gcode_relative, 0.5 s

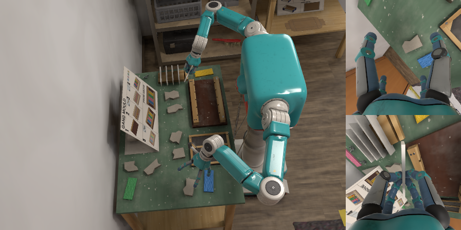R 410 -221 126, 32 9 -94, -40 92 -5, 5, tips 0 -8 122, 10 0 122, 0 10 122, -9 0 123. L 398 425 146, 43 18 -89, 4 -98 -18, 126, tips 0 73 123, 73 0 123, 0 -73 123, -73 0 123. Base. Camera 348 1031 1509, 9 -56 -82, -99 -1 -11

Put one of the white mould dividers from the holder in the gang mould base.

T1 G91 G1 X-45.5 Y111.2 Z6.3 A14.7 B5.7 C-26.4 S0.0
